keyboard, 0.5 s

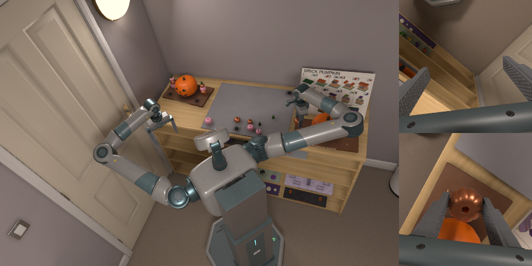R 331 1436 1167, 0 100 0, -5 0 100, 56. L -468 1288 1063, 0 100 0, -87 0 -49, 128. Base. Camera 1581, -16 76 63, 98 20 0

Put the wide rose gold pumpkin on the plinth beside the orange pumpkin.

R> d106 r44 s9 e1 x9
